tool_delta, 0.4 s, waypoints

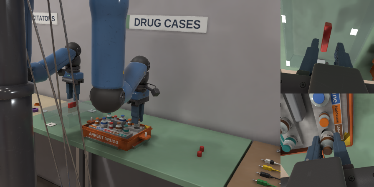R 6 367 1066, 0 100 0, 52 0 85, 24. L -307 342 1278, 0 100 0, 85 0 -53, 32. Base. Camera 449, 1 23 97, 100 -5 0

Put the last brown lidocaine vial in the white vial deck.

R499501510500500500494 L503497520500500500500 B500500500
